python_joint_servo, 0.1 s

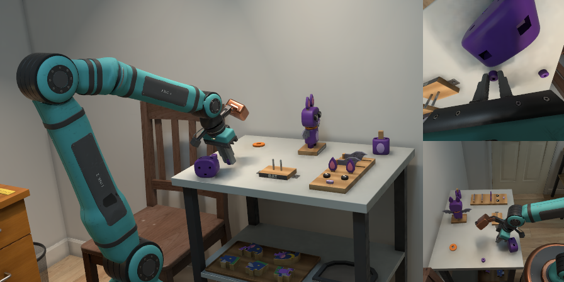R joints 24 -20 135 1 43 0, 459 -178 36, 34 -15 -93, 41 91 1, 20. Camera -1239 -808 642, 89 36 -28, 35 -93 -10
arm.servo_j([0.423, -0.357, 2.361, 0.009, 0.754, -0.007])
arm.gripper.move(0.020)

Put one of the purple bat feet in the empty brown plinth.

arm.servo_j([0.519, -0.349, 2.292, -0.046, 0.818, 0.128])
arm.gripper.move(0.000)
